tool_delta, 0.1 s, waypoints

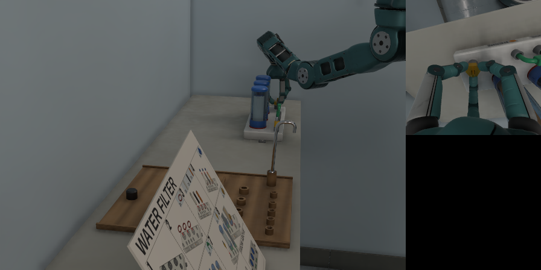R 294 494 1932, 0 100 0, -78 0 -62, 21, tips 0 -20 151, 16 9 151, -16 9 151. Base. Camera 554, 0 31 95, 100 -1 0

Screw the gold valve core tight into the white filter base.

R500500500501500533485t500500500i499499500m500500500 B500500500
